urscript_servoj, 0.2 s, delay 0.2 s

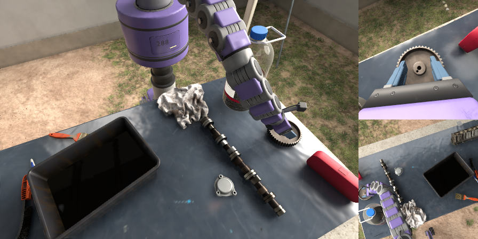R joints -15 32 3 7 54 17 77, 728 298 37, 16 65 -74, 97 -24 0, 60. Torso joints 174. Base. Camera 979 -230 693, -56 19 -80, 37 93 -4
servoj([-0.2553, 0.5642, 0.0608, 0.1227, 0.9468, 0.2985, 1.3498])
rq_move(91)
set_torso([0.174])
set_base([0.000, 0.000, 0.0000])

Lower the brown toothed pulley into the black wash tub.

servoj([-0.2538, 0.5684, 0.0592, 0.1206, 0.9553, 0.2962, 1.3429])
set_base([0.000, 0.000, 0.0001])
